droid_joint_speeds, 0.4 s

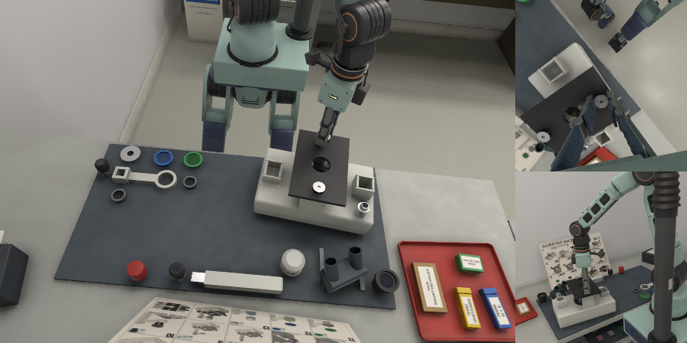R joints -21 8 13 123 -2 49 150, 338 202 182, 0 0 -100, -91 42 0, 24. Torso joints 357. Base. Camera 862 56 767, -56 -1 -83, -9 99 5

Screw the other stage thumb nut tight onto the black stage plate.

[0.01, 0.00, 0.02, 0.00, 0.00, 0.00, -0.12, 0.72, 0.000, 0.000, 0.000, 0.000]
